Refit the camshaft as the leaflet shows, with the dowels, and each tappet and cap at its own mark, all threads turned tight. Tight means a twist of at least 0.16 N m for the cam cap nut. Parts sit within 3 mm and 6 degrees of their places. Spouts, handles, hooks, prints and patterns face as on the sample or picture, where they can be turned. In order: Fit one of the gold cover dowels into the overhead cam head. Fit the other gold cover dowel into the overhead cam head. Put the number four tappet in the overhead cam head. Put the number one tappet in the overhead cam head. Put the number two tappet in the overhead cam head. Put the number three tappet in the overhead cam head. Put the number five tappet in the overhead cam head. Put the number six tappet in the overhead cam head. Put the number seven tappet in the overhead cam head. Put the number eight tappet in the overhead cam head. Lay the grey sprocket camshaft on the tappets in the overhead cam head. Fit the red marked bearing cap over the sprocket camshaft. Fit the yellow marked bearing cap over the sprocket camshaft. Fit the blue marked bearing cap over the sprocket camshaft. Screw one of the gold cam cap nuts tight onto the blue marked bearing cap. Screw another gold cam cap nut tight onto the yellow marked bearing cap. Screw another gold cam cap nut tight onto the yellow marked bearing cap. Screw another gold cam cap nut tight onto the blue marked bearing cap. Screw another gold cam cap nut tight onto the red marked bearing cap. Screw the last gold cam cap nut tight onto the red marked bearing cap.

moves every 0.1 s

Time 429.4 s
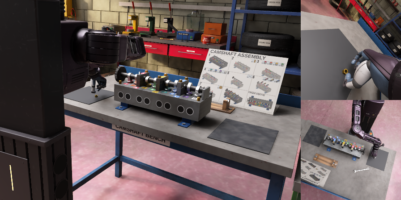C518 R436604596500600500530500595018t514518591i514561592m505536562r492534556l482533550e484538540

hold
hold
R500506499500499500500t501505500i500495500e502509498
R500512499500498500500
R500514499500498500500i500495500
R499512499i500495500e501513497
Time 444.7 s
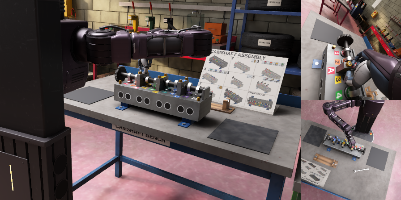C518 R495570563500600500464500593010t515524590i514556592m506536562r492534555l482533550e539524484

R495500521
R484499516i500499499
R482499502
R481499494i500501500
R479499493
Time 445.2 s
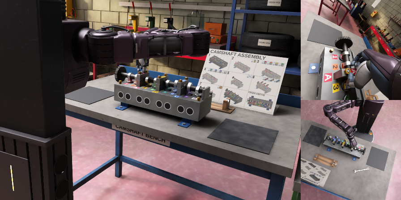C518 R491569567500600500465500594010t506523591i515555591m506536562r492534555l482533550e538523491

R485500485t508501500
R494501477t512501499
R506500485t510502498
R516500498t501501499
R520500504t498500500
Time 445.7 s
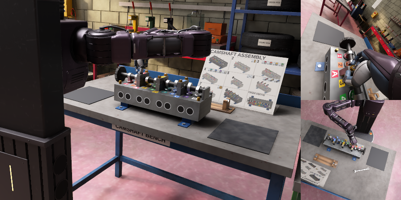C518 R490569561500600501464499593011t518524590i515557592m506536562r492534555l482533550e539524486

R520501505i500498500
R510501512e498495505
R495500521i500496499e493494521
R484499515i500499500e494497519
R482499502
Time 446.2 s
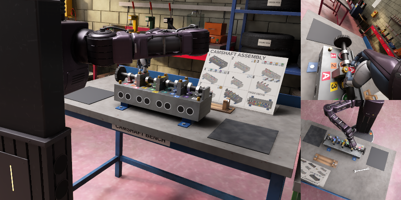C518 R492570568500600500464500593010t513523590i515555591m506536562r492534555l482533550e538523490

R481499494
R479500494
R485500485t508500501
R494500476t512501500
R504500484t513502499
